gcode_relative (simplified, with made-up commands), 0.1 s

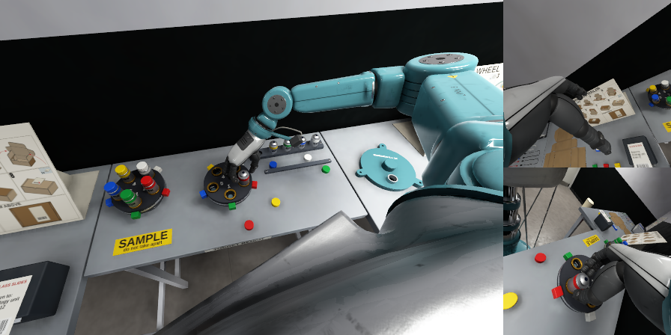R 391 -185 121, 0 0 -100, 4 100 0, 39, tips 15 20 124, 24 74 126, 6 74 126. L 446 351 529, 0 0 -100, -100 0 0, 96, tips 15 12 123, 21 -106 124, 4 -106 125. Base. Head -31 54. Camera 104 -38 589, 51 -31 -81, -52 -85 0

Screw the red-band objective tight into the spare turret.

T1 G91 G1 X0.3 Y0.2 Z-0.1 A-0.1 B-0.2 C11.4 S39.2
